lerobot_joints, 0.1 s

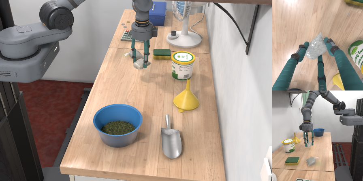R joints -35 -4 50 99 -9 35 62, 496 341 74, 1 1 -100, 53 85 1, 57. Torso joints 887. Camera 622 -1027 881, -9 81 -58, 99 11 0
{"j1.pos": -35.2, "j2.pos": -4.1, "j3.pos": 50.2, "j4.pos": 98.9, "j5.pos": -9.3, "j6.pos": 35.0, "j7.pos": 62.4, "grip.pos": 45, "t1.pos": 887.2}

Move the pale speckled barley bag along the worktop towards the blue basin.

{"j1.pos": -35.1, "j2.pos": -4.0, "j3.pos": 50.2, "j4.pos": 99.1, "j5.pos": -8.8, "j6.pos": 35.3, "j7.pos": 62.6, "grip.pos": 43, "t1.pos": 887.3}
